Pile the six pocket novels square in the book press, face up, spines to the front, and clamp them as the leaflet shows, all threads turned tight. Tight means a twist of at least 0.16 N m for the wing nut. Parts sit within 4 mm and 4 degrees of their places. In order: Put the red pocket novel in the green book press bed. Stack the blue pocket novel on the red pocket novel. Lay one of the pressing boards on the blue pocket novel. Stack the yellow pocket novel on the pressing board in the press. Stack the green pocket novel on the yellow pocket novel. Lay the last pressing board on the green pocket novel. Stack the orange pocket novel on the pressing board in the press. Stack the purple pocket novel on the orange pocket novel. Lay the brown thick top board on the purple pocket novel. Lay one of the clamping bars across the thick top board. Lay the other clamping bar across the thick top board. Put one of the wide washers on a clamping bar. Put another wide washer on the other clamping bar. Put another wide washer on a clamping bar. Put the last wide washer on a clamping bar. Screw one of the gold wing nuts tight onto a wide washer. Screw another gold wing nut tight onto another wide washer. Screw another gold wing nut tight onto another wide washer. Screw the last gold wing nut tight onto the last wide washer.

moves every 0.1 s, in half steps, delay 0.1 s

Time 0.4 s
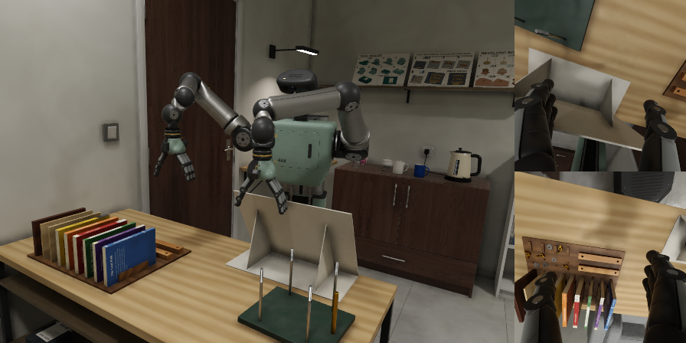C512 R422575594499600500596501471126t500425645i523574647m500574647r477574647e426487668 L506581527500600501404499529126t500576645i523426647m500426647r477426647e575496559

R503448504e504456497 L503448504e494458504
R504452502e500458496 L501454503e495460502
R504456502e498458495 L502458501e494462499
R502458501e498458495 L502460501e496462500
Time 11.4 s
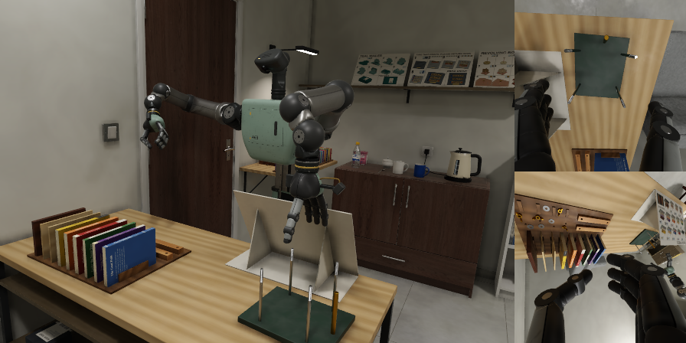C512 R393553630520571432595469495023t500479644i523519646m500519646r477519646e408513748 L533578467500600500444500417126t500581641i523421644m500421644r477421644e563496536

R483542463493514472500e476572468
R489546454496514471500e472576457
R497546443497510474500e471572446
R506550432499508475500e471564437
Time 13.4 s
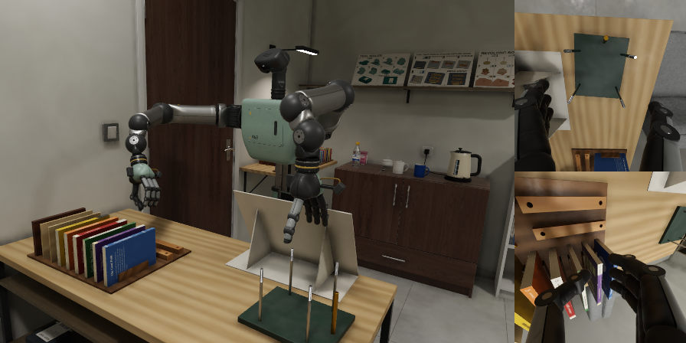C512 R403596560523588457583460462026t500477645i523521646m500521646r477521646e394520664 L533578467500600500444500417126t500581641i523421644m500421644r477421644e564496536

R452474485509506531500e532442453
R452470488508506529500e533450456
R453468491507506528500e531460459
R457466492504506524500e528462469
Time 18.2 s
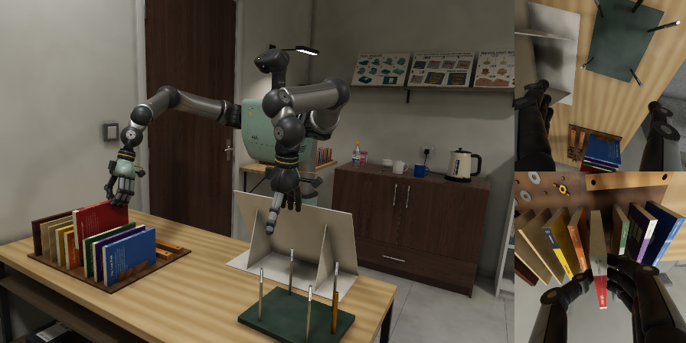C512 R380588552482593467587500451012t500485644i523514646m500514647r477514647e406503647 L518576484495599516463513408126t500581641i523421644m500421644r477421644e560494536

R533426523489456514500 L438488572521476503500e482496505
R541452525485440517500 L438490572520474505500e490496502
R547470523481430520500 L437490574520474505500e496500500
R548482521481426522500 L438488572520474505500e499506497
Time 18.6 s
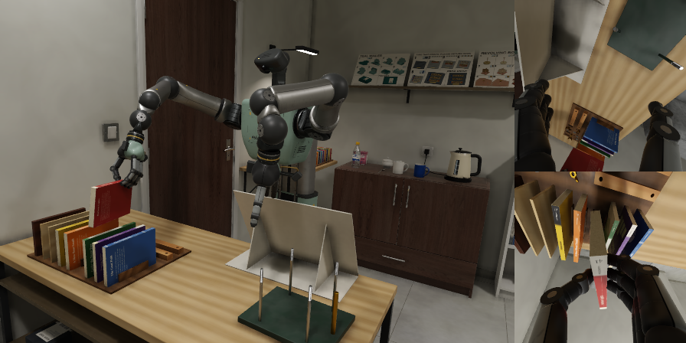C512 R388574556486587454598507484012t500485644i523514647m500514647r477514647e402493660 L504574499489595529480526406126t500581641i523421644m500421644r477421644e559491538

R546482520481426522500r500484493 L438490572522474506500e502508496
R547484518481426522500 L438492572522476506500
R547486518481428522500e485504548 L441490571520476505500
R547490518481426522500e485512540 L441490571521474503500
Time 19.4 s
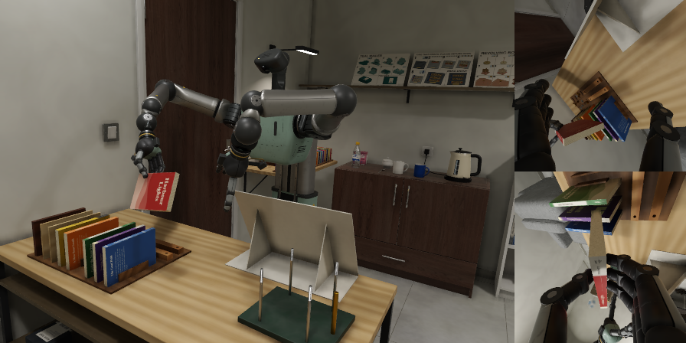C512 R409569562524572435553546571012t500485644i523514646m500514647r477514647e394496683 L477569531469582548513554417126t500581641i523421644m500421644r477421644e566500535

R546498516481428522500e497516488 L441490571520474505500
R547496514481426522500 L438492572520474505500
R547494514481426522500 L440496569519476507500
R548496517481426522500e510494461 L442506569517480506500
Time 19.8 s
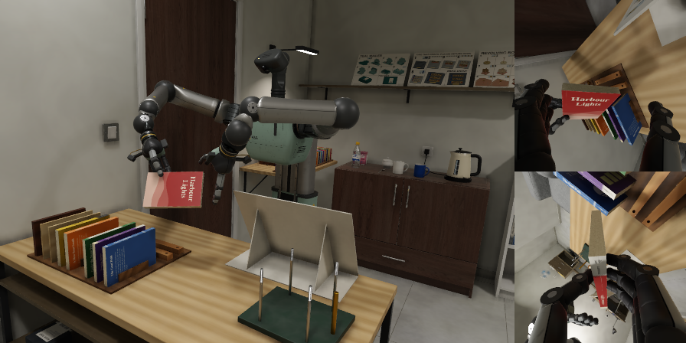C512 R419569565545570445501561579012t500485644i523514646m500514647r477514647e394497682 L463567546458573553526566430126t500581641i523421644m500421644r477421644e568509532

R547496514481430520500e512494457 L446514565513484504500
R540496513485438517500 L453526555507490504500
R532496511487450514500 L465534539
R519496507492472507500 L482524523
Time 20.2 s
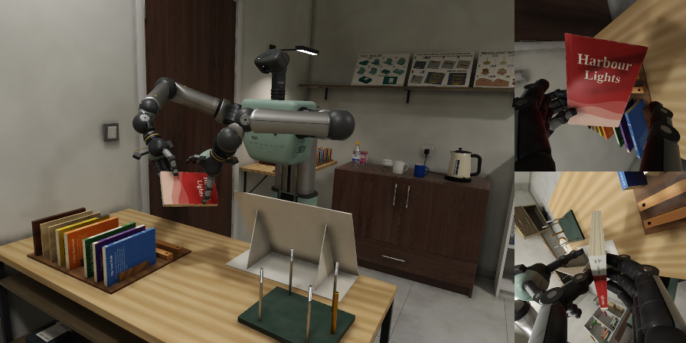C512 R429569568558573462455566560012t500485644i523514646m500514647r477514647e397494674 L452572559451568554532572438126t500581641i523421644m500421644r477421644e565517531

hold
hold
hold
hold
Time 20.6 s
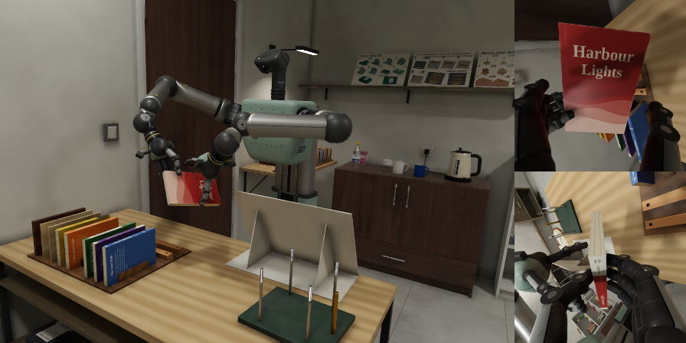C512 R430569568559573465449566555012t500485644i523514646m500514647r477514647e398492671 L450574561451568554531572438126t500581641i523421644m500421644r477421644e563520531

Rt500525487i500485494m500484493r500483492
R502498501 L504498500
R502498501
hold
L501498503
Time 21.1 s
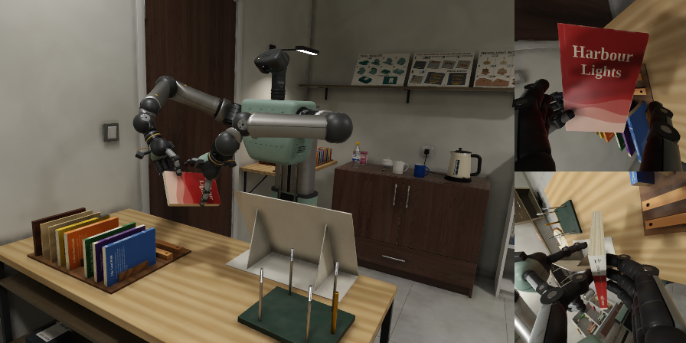C512 R430569568559573465449566555012t500484644i523514646m500514646r477514647e398492671 L451574560450568554531572438126t500581641i523421644m500421644r477421644e564520531

hold
L500502504
L490514515502500501500t500498501i500502501m500502501r500502501
L480528528505500504500t500500501
L479530530i500501500m500501500r500501500
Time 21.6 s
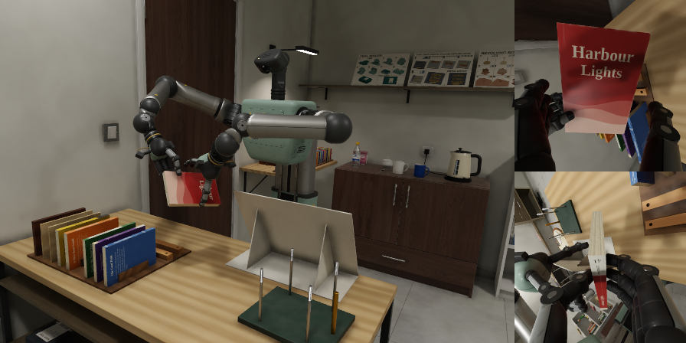C512 R430569568559573465449566555012t500484644i523514646m500514646r477514647e398492671 L450575561450567555531573439126t500581642i523421644m500421644r477421644e563521531

L483524525t500492503i500505502m500505502r500505502
L490512515t500497501i500500501m500500501r500500501
hold
Li500499500m500499500r500499500
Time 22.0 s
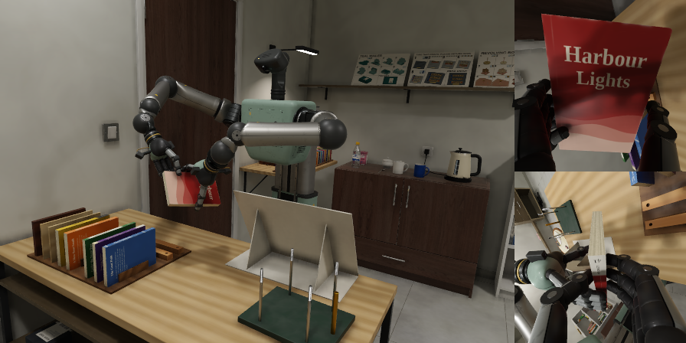C512 R430569568559573465449566555012t500484644i523514646m500514646r477514647e398492671 L446580566449566556530574440126t500577644i523424645m500424645r477424645e560525531

L502498501t500501500i500503501m500503501r500503501
Lt500497501i500507501m500507501r500507501
Lt500493502i500507501m500507501r500507501
Lt500489502
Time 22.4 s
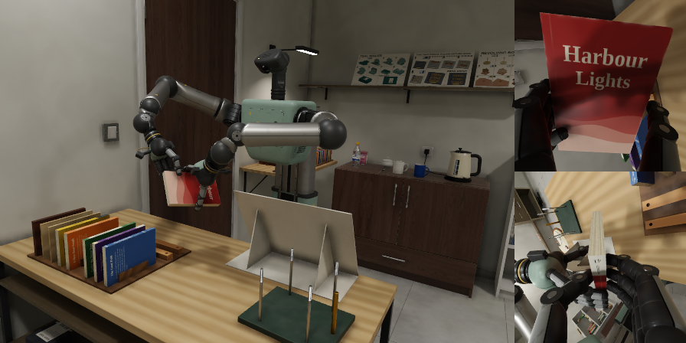C512 R430569568559573465449566555012t500484644i523514646m500514646r477514647e398492671 L446581566449566556530574440126t500577644i523427646m500427646r477427646e560525531

Li500506500m500501500r500500501
Lt500499502i500504502m500505502r500505502
Lt500488505i500511504m500512504r500513504
Lt500474507i500517505m500519505r500520505
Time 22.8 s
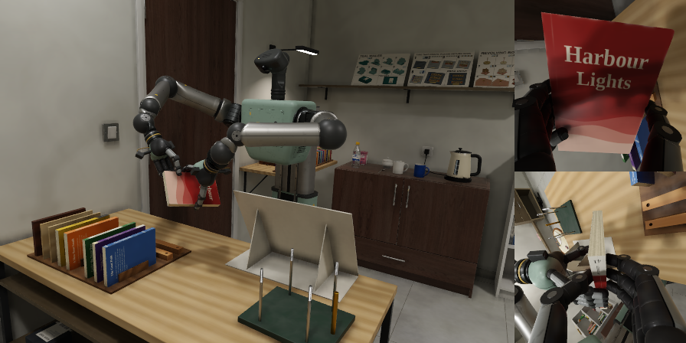C512 R430569568559573465450566555012t500484645i523514646m500514646r477514646e398492671 L446581566449566556530574440126t500574645i523430646m500429646r477428646e559525531

Lt500469507i500517504
Lt500467507i500518503m500518503r500519503
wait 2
R501496503t500514494i500493497m500492497r500491496 Lt500467507i500517503
Rt500501500i500500501m500500501r500499500
Rt500499500i500501500m500501500r500501500
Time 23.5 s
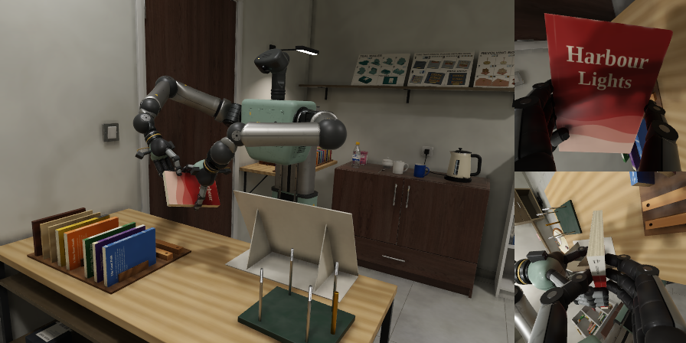C512 R430569568559573465449566555013t500484645i523514646m500514646r477514647e398492671 L446580566449566556530574440125t500574645i523432647m500431647r477431647e559525531

hold
Rt500500499i500501499m500501499r500501499
Rt500500499
Rt500497499i500503499m500503499r500503499
Ri500503500m500503500
Ri500502500m500502500
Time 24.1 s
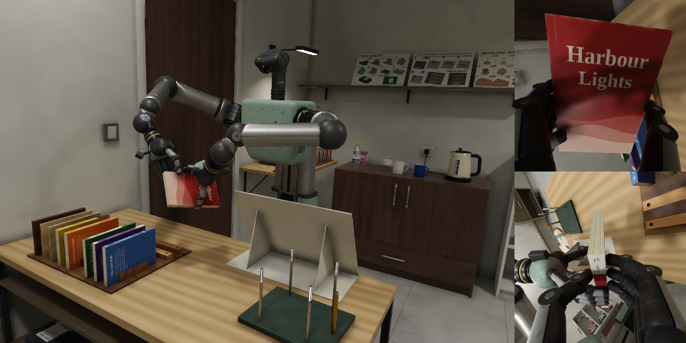C512 R430569568559573465450567555019t500481645i523517646m500517646r477518646e398492671 L446581566449566556530574440125t500574645i523432647m500432647r477431647e560525531

Rt500499500r500501500
R495492506t500497500i500504500m500504500r500504500 L506500496500502500500
R483476512t500496500 L515508487498504499500
R477472511504512497500t500497500 L523502462492510498500
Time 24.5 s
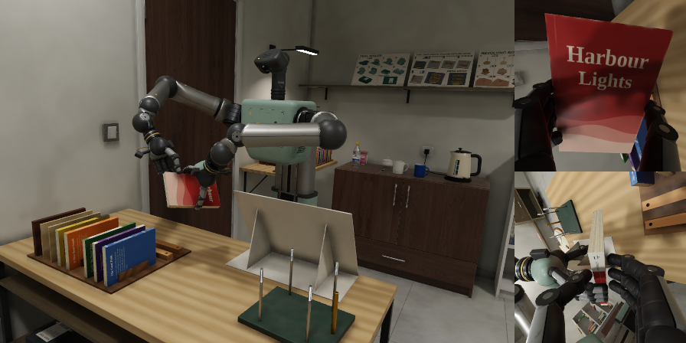C512 R429568569559573465450567555024t500478644i523520646m500520646r477520646e398492671 L446581565450566556529574440125t500574645i523432647m500432647r477431647e560525531

R475484501509536491500 L527482431481520497500
R480500490512554484500t500500501i500500501m500499500r500500501 L528466407476528495500
R486514484515564478500m500499500 L526462401474530494500
R489522477517570479500t500499500i500501500m500501500r500501500 L529460400474530494500
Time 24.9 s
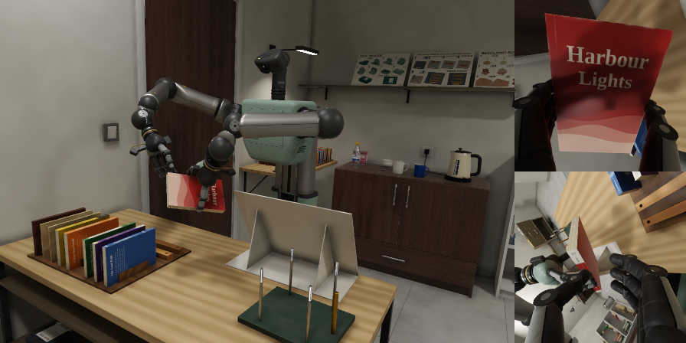C512 R424566568553571454475566571028t500476645i523522647m500522646r477522647e396494678 L452578549460574554520564426125t500575645i523432647m500432647r477431647e557517532

R493524474517570479500t500505499i500497499m500498500r500497499e490528506 L535462401474530494500e433416527
R497522474517570479500t500502500i500498500m500499500r500498500e494520499 L543468403472530493500e432420534
R496522476517570479500t500504499i500498500r500498500e496520489 L553476406472530493500e436434536
R496524476518570477500t500509497i500495499m500496499r500495499e499518479 L561482412474528494500
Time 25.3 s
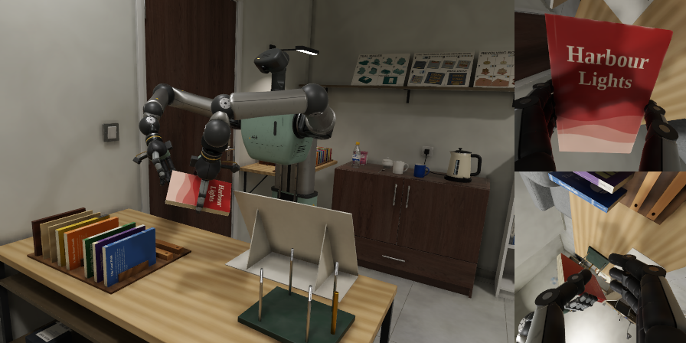C512 R421571561536570439526556579025t500478645i523521646m500521646r477521646e393500681 L460572527474585546504548412125t500575645i523432647m500432647r477431647e545500537

R495526473518570477500t500501500i500499500m500500501r500499500e503512470 L570490416476526495500
R496526471517570479500t500505498i500497499m500497499r500497499 L578502422476526495500
R496528471519572480500t500496502i500501501m500501501r500501501 L586512429476524495500
R496528471519570480500t500497501m500499500 L591516437480522495500e513500495
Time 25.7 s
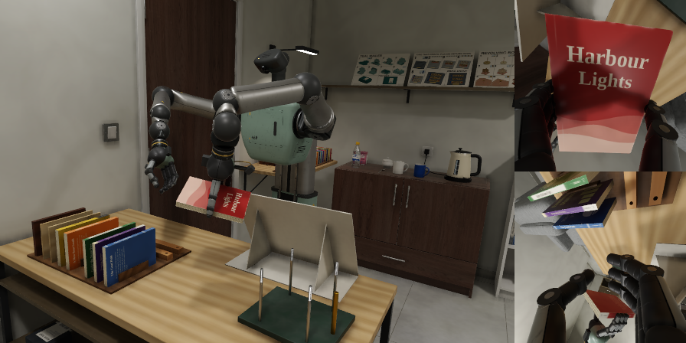C512 R419577555515574434571538559019t500483643i523518646m500519646r477518646e394503675 L474572509485593534487532406125t500574645i523432647m500432647r477431647e540491542

R496528471517570479500 L592520443480522495500e521512488
R496530471517570479500t500498501 L592522445480522495500
R493532472517572479500 L591522446482520496500
R492532471517572479500 L591522446482520496500e535514488
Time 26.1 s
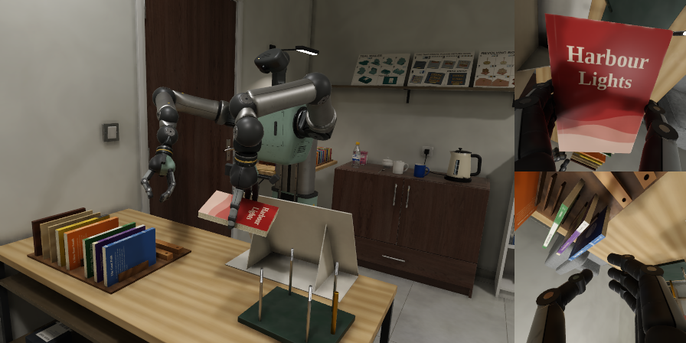C512 R417584548495582442597518517022t500480645i523519647m500519647r477519647e398504661 L494577495492597522472519406125t500574645i523432647m500432647r477431647e547491540

R492532471518570477500 L592522449482520496500e537522484
R493536470517568479500 L590522448482520496500e540522486
R489542468519568480500 L590522448480522495500e542522487
R488550470514554485500 L590524448480520495500e544526488
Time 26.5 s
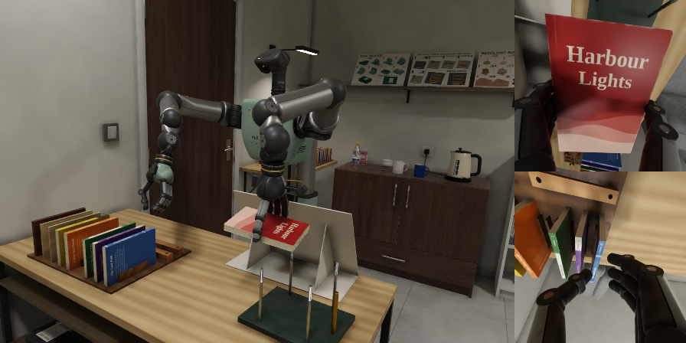C512 R415593542483590460594503467022t500479645i523519647m500519646r477519647e407509643 L513583482496599509458507410125t500574645i523432647m500432647r477431647e558494537

R490556475505526494500 L584530450482520496500e545540486
R489546486501508498500 L565548463487516496500e533548487
R493518496 L538576481492508498500e519562485
L515596496496504500500e505570485
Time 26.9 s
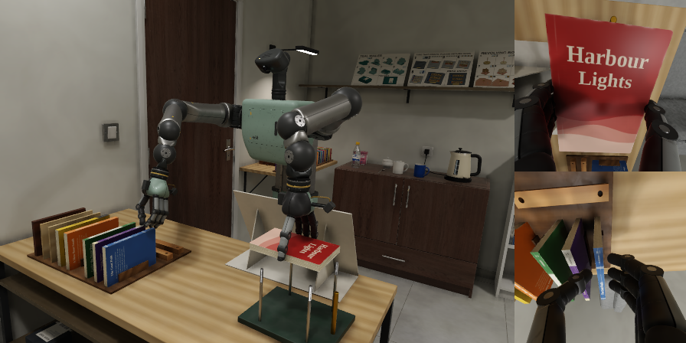C512 R413604536482593468586500450022t500479645i523519647m500519646r477519647e417516631 L529593471499600498446498416125t500574645i523432647m500432647r477431647e569501534

L505604503e491572487
L502606505498500499500e480576490
L502606505e482578491
L500596504
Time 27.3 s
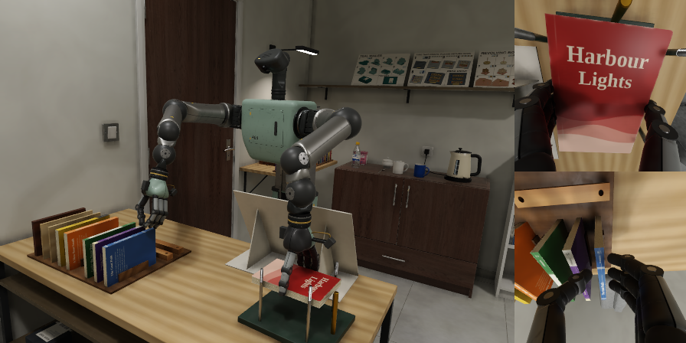C512 R412604537482593467587500450022t500479645i523519647m500519646r477519647e417517631 L531617470500600497445498416125t500574645i523432647m500432647r477431647e570516532

R500498504 L500580504
L500552504
L500520504
hold
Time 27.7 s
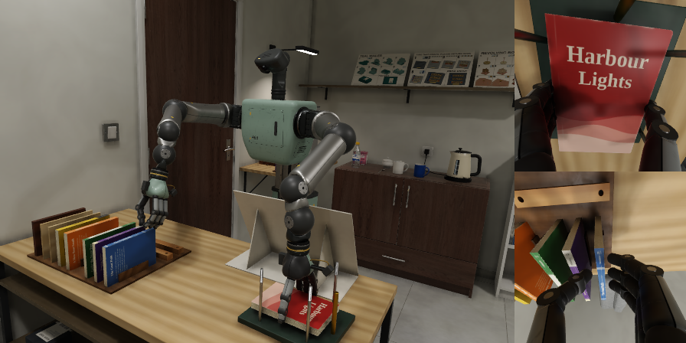C512 R412604537482593467587500450022t500479645i523519647m500519646r477519647e416517631 L531633470500600497446497416125t500574645i523432647m500432647r477431647e566528531

hold
hold
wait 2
R498498504 L499494506
L499492506
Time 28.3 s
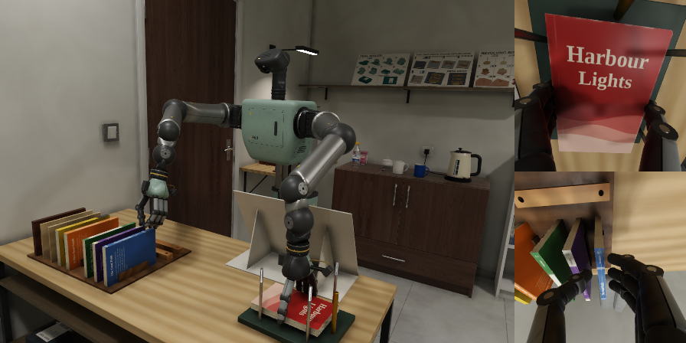C512 R412604537482593467587500450022t500479645i523519647m500519646r477519647e417517631 L531633470500600497446497416125t500574645i523432647m500432647r477431647e566528531

hold
L500494504
hold
L501496503
R496506500 L502502496
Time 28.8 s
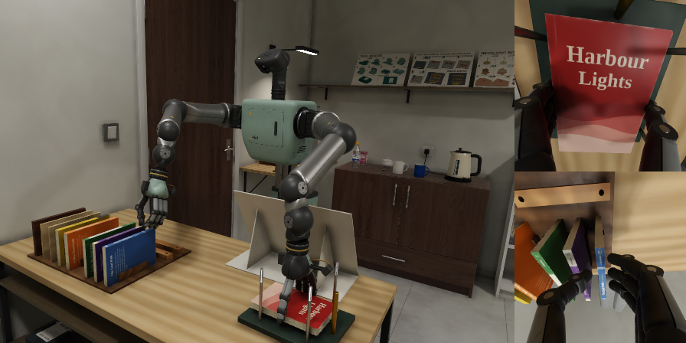C512 R412604537482593467587500450022t500479645i523519647m500519646r477519647e417517631 L530633470500600497446497416125t500574645i523432647m500432647r477431647e567528531

R494514495 L504506491498498499500
R494520490 L505510489
R494520490 L505508489497500501500
R494518495 L503502495497500501500
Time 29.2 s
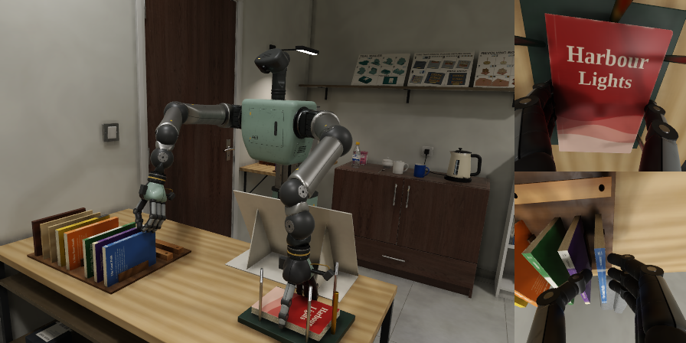C512 R411607534482593468587500450022t500479645i523519647m500519646r477519647e418519630 L531635468500600496446497416125t500574645i523432647m500432647r477431647e564530531

R495514497 L502496501
R496516498499500502500 L499500502
R496516498t500502500i500497500m500499500r500498500 L499506502t500476506i500512502m500513503r500514503
R498510499t500505500i500494500m500495500r500494500 L499506502t500492503i500504501m500504501r500505501
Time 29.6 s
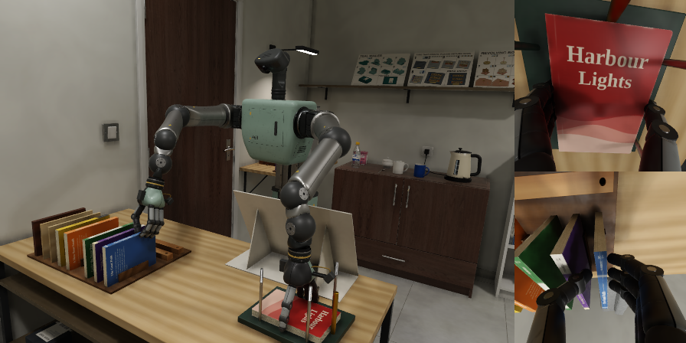C512 R410611533481593468587500450022t500479645i523519647m500519646r477519647e420522628 L531636467500600496446496416125t500574645i523432647m500432647r477431646e563531531

Rt500505500 Lt500501500i500500501m500500501r500500501
Rt500505500i500494500m500495500r500494500 Li500500501m500500501r500500501
Rt500505500i500494500m500495500r500494500 Lt500501500i500500501m500500501r500500501
Rt500505500i500499500m500495500r500494500 Lt500501500r500500501
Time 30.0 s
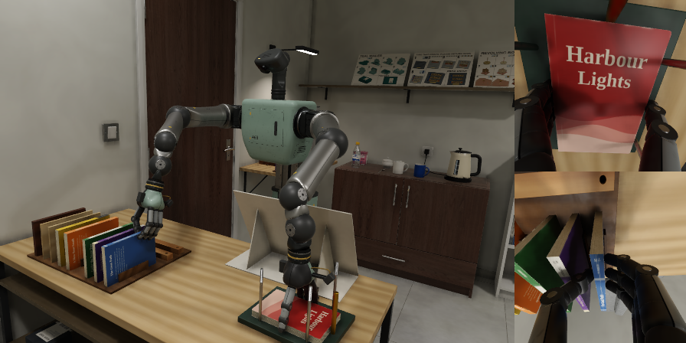C512 R409612532481593467587500450013t500484645i523514647m500514647r477514647e421523627 L531636466500600497446497416126t500576645i523430647m500429647r477428646e561532532

Rt500500499m500495500r500499500 Lt500503498i500498500m500498500r500498500
Rt500511495i500493497m500495498r500494497 Lt500505497i500493498m500493498r500494499
Rt500521490i500487495m500491496r500489495 Li500492497m500492497r500493498
Rt500529484i500483493m500486493r500485493 Lt500502499i500492497m500493497r500494498
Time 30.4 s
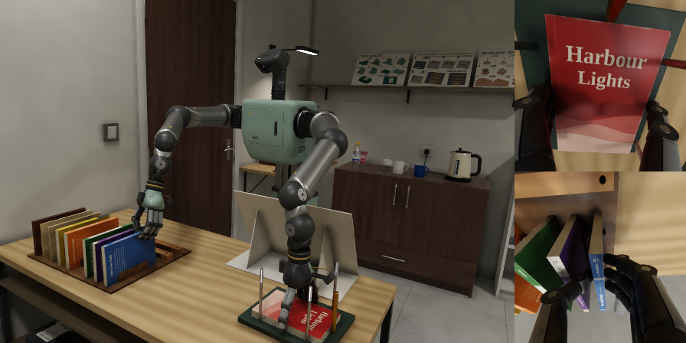C512 R409612532481593467587500450010t500484645i523512647m500512647r477511647e421523627 L531637466500600496446497416126t500579643i523426646m500425646r477425646e561532532

Lt500499500
Rt500527485 Li500499500
Rr500485493 Li500502500m500500501
Li500503501m500502501
R500492504 L502494505t500501500i500501500m500502501r500498499
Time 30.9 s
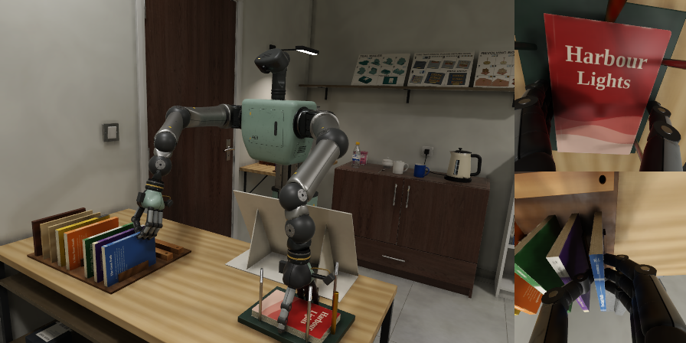C512 R409612532481593467587500450008t500486644i523512647m500512646r477511647e421523627 L531637466500600496446496416126t500579643i523421644m500420644r477421644e561532532

R500472504 L502470505t500502499i500498499m500501499r500497498
R500446504 L500442504i500498499m500499499r500498498
R501420507e500454504 L502412505r500500499
R505402513e498446508 L501398507r500501501
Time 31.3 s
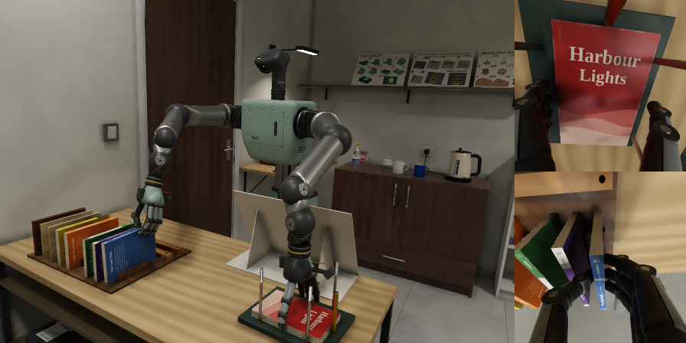C512 R409607532481593468587500450008t500486644i523512647m500511646r477511647e420520628 L531631466500600495446496416126t500580642i523421644m500422644r477419643e564528531

R506390516e499440511 L502392505r500501501
R508392520499496502500e497442514 L500394504
R512406526495478506500e477444538 L498392504
R515428534489456513500 L496396507503498499500r500501500
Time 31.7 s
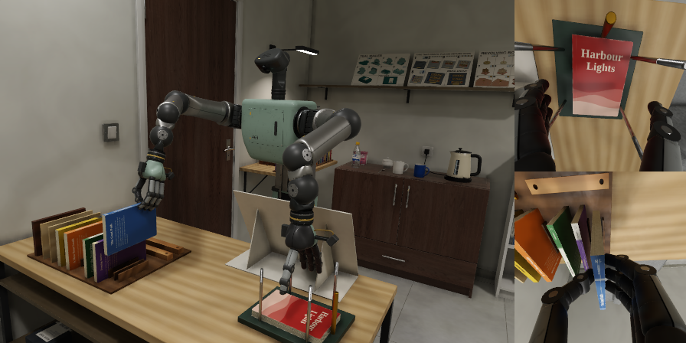C512 R411585535481592467587501451008t500486644i523512647m500512646r477511647e418506632 L531608466499600495446495416126t500581642i523421644m500420644r477420643e569515532

R515450538484440519500 L481404524506492501500
R516470539483430521500 L464420547513486502500e470460507
R516482539483426521500 L449448564517480502500e461460508
R516484537481426522500 L440468573521476503500e461466508
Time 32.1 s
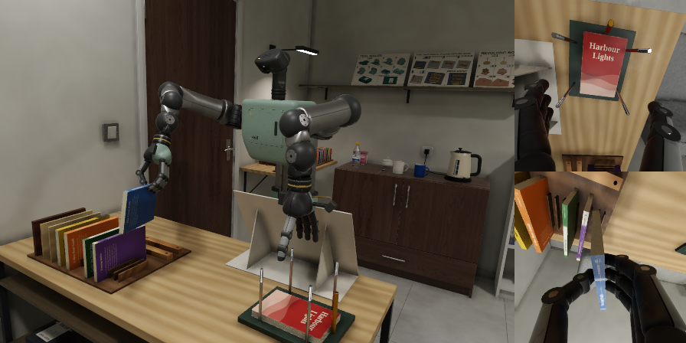C512 R415574542486586451599510490008t500486644i523512647m500512646r477511647e407499648 L528589471499600500451499413126t500581642i523421644m500420644r477421644e568505533

R516486535481426522500 L437480578524474505500e465476507
R518486536481426522500 L436482580524472505500e470478507
R517488537481426522500 L436480580522472504500e477482506
R516490537481426522500 L435480582522474506500e483488503
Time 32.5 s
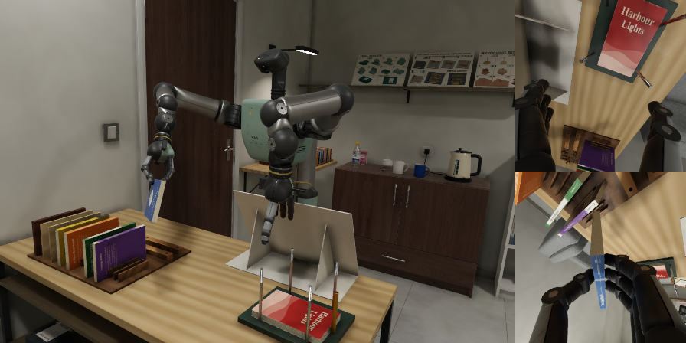C512 R419571548503578437587529541008t500486644i523512647m500512646r477511647e398500665 L514583487494599516469513406126t500581642i523421644m500420644r477421644e563498535

R516494535481426522500 L434480581523474507500e489492504
R516494532481426522500 L435480579523472507500e493498501
R515496534481426522500 L436480580524472505500e499508497
R516496532481426522500t500526486m500485493 L436482580523474507500e503514495
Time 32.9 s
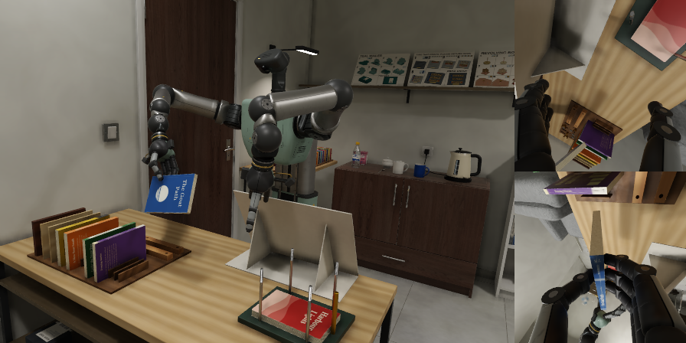C512 R423570555526572436547549573008t500486644i523512647m500512646r477511647e394501676 L500579505487595530487528405126t500581642i523421644m500420644r477421644e563496536

R516498532482428523500 L437482578523474507500e509512495
R517498533482428523500 L437482578523472507500e510518494
R518494531481426522500 L436480580523472507500e511528492
R518496531483426521500 L436482580523472507500e513536491
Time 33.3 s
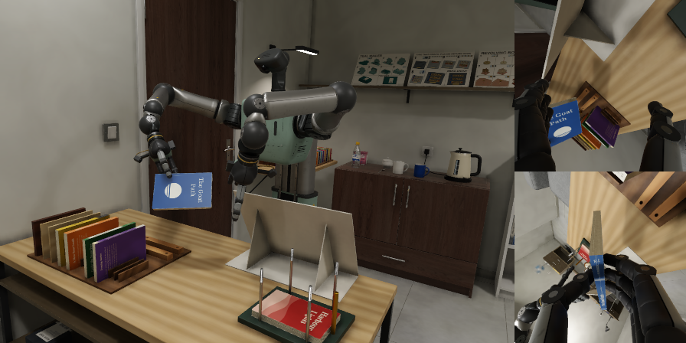C512 R426569562547570447495563578008t500486644i523512647m500512646r477511647e394499677 L485575522476588542505544410126t500581642i523421644m500420644r477421644e566498535

R516496526484436519500 L436482580523474507500e510544489
R512496521487450514500 L436482580523472507500e508554488
R505496513494472508500 L436482580523472507500e507552490
L435482579522474509500e504544493
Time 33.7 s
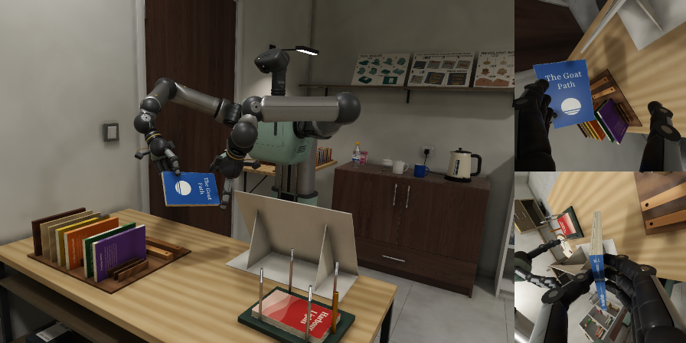C512 R430569568558573464452567557008t500486644i523512647m500512646r477511647e397494672 L471571540464579550521559422126t500581642i523421644m500420644r477421644e569507533

R501498503 L435492579519476507500
L436506576515478505500
L447524563511486505500
L463534544
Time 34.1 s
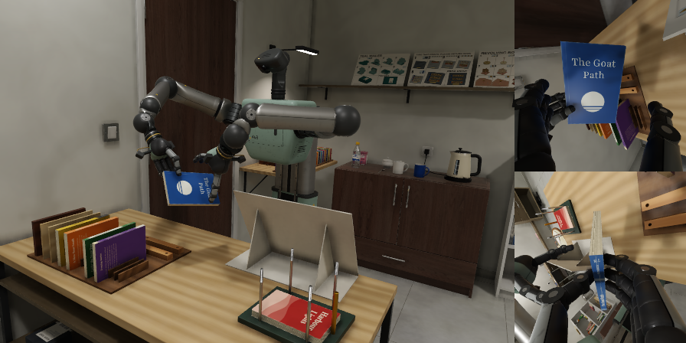C512 R430569568558574466449566555008t500486644i523512647m500512646r477511647e398493671 L458569557453570554531570436126t500581642i523421644m500420644r477421644e568516532

L481526522
hold
R503496504499500497500
L503498504500500500500
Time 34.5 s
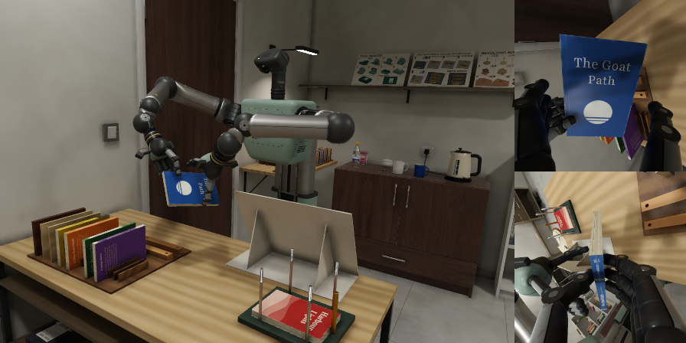C512 R430569568558574466449566555008t500486644i523512647m500512646r477511647e398493671 L452574563451568554532572439126t500581642i523421644m500420644r477421644e565520531

L499500506m500501500
L489516514503500504500
L480530523506500510500t500499501i500502501m500502501r500501501
L479532525m500501500
